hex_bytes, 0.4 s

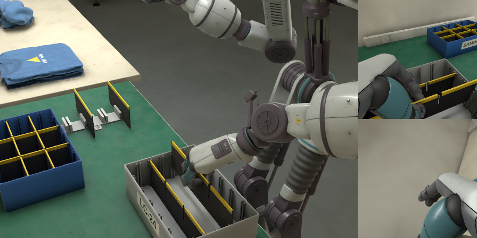R -238 431 1480, -63 -6 -78, -78 0 63, 119, tips 21 -14 152, 30 130 154, 6 130 155. L 54 690 850, -16 90 42, 92 -2 38, 0, tips 23 -50 151, 31 -69 152, 6 -68 149. Camera 812, 0 53 85, 100 0 0

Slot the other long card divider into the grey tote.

8007FF80280180080000080080080080080080080080080073F7FF9848008007FFFFF800800800800800800800800800
